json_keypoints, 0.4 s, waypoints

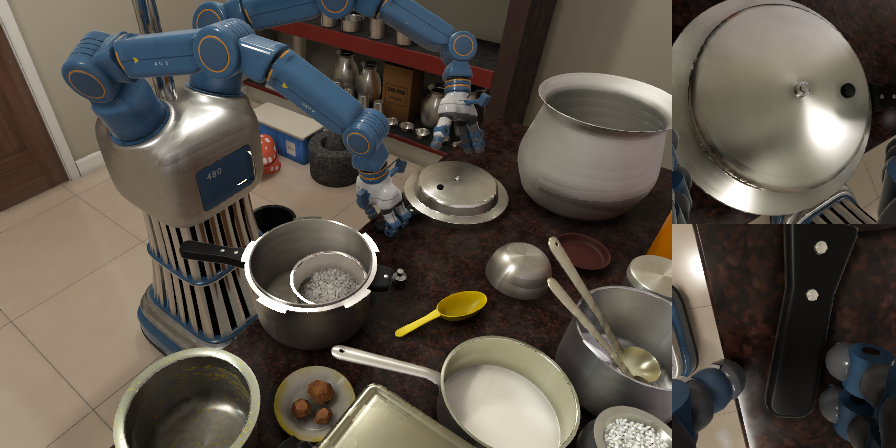R 642 45 27, 13 16 -98, 97 -20 10, 45, tips 0 -34 116, 16 33 117, -15 33 117. L 673 306 103, 36 -47 -80, -31 -87 37, 115, tips 0 72 116, 15 -71 117, -15 -71 117. Camera 1057 -645 675, -48 60 -64, 79 62 0
{"right": {"points": [626.3, 25.1, 144.6, 610.5, 51.1, 24.1, 673.8, 38.0, 30.5], "thumb": [0.0, -34.4, 116.2], "index": [15.9, 33.1, 117.1], "middle": [-15.0, 33.2, 117.3]}, "left": {"points": [629.3, 362.4, 199.8, 651.6, 246.9, 128.5, 693.4, 364.5, 78.1], "thumb": [0.0, 72.0, 115.6], "index": [15.2, -70.7, 117.3], "middle": [-15.2, -70.7, 117.3]}}

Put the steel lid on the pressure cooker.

{"right": {"points": [616.6, 33.5, 142.8, 598.4, 55.3, 22.0, 659.5, 40.0, 26.5], "thumb": [0.0, -34.6, 116.4], "index": [15.2, 31.9, 117.4], "middle": [-15.4, 31.6, 116.9]}, "left": {"points": [629.4, 362.0, 188.8, 651.9, 246.5, 117.5, 693.6, 364.2, 67.1]}}
